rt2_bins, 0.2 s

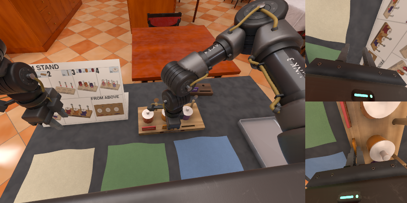R 380 -117 50, 0 0 -100, 100 -3 0, 5. L 389 297 171, 0 0 -100, 100 -3 0, 40. Base. Head -7 53. Camera 124 -9 585, 60 -7 -80, -12 -99 0

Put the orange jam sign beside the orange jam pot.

0 128 128 126 128 128 128 244 128 128 128 128 128 128 163 128 128 128 128 128
